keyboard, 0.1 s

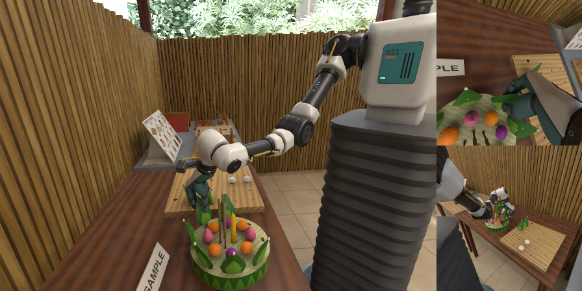R -69 408 571, 20 96 -19, -70 28 66, 9, tips 16 35 125, 24 59 126, 6 59 125, -10 43 56, -22 42 51. Base. Camera 493, -1 33 94, 100 4 0

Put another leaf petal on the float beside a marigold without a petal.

> f1 x9
